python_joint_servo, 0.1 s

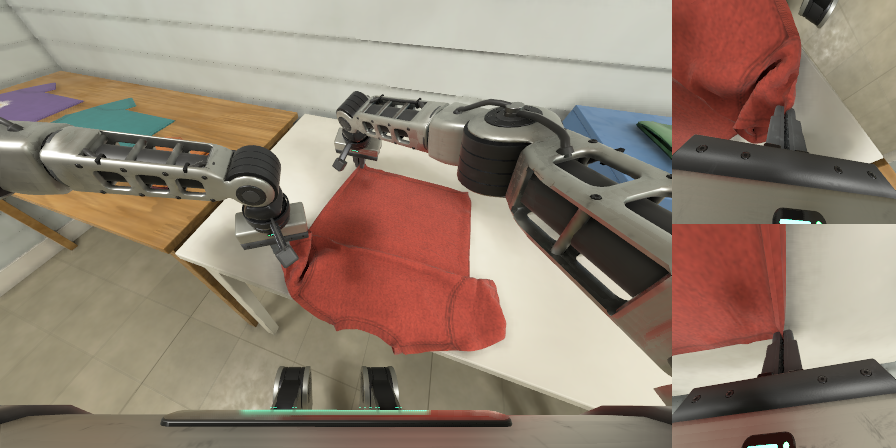R joints 83 -2 -105 36 73 -64 66, 665 -70 809, 41 -15 -90, 34 94 0, 3. L joints 87 37 -103 121 77 -80 100, 356 108 818, 7 2 -100, -24 97 0, 3. Torso joints 348. Base. Head 0 52. Camera 116 0 1214, 62 0 -78, 0 -100 0
right.servo_j([1.456, -0.032, -1.826, 0.623, 1.282, -1.112, 1.144])
right.gripper.move(0.003)
left.servo_j([1.525, 0.638, -1.795, 2.111, 1.336, -1.389, 1.749])
left.gripper.move(0.003)
torso.move(0.348)
base.move(0.000, 0.000, 0.000)
head.move(0.001, 0.900)

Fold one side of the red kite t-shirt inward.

right.servo_j([1.469, -0.014, -1.820, 0.652, 1.286, -1.119, 1.150])
right.gripper.move(0.002)
left.servo_j([1.561, 0.636, -1.789, 2.120, 1.373, -1.396, 1.718])
left.gripper.move(0.002)
torso.move(0.347)
